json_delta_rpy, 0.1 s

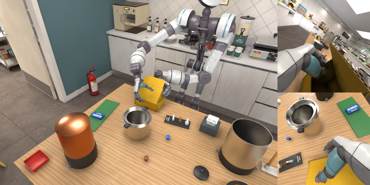R 772 -147 144, -33 68 -66, 73 -26 -64, 101, tips 21 -3 153, 30 119 155, 6 119 154. L 650 -61 119, 91 20 -36, 19 -98 -6, 0, tips 20 -48 152, 28 -66 155, 6 -67 154. Base. Camera 1755 476 1000, -66 -48 -58, -58 81 0

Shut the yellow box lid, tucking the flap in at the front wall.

{"right": {"position": {"x": -5.1, "y": 0.8, "z": -5.3}, "rotation": {"roll": -0.1, "pitch": 0.2, "yaw": -0.1}, "grip": 1.00, "thumb": {"thumb_x": 1.0, "thumb_y": -2.8, "thumb_z": -1.0}, "index": {"index_x": 0.0, "index_y": 3.3, "index_z": -1.0}, "middle": {"middle_x": 0.0, "middle_y": 3.6, "middle_z": 0.0}}}
